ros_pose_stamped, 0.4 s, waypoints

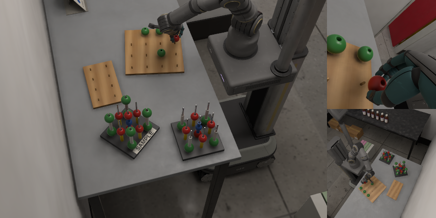R 311 -138 67, 1 0 -100, -74 -68 0, 26, tips 13 20 104, 18 59 105, 3 59 105. Base. Camera 718 1083 1484, -15 -52 -84, -96 27 1
pose: {position: {x: 0.3112, y: -0.1380, z: 0.0667}, orientation: {x: -0.916, y: 0.402, z: -0.003, w: 0.001}}
gripper: {position: 0.0260}
thumb: {thumb_x: 0.0132, thumb_y: 0.0205, thumb_z: 0.1042}
index: {index_x: 0.0180, index_y: 0.0591, index_z: 0.1051}
middle: {middle_x: 0.0033, middle_y: 0.0590, middle_z: 0.1050}
base: {forward: 0.0000, left: 0.0000, turn_left: 0.000}

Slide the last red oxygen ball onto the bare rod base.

pose: {position: {x: 0.3204, y: -0.0446, z: 0.1193}, orientation: {x: -0.963, y: 0.271, z: 0.000, w: -0.003}}
gripper: {position: 0.0102}
thumb: {thumb_x: 0.0131, thumb_y: 0.0335, thumb_z: 0.1015}
index: {index_x: 0.0170, index_y: 0.0516, index_z: 0.1036}
middle: {middle_x: 0.0033, middle_y: 0.0529, middle_z: 0.1040}
base: {forward: 0.0000, left: 0.0002, turn_left: 0.000}
